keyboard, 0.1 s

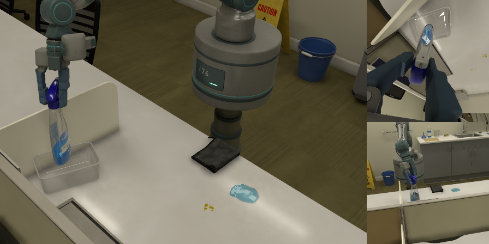R -309 717 1032, -1 95 -33, 100 -2 -7, 33. Camera 1022, 3 60 80, 100 -5 0

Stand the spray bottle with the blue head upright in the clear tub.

> a7 s1 e1 x33
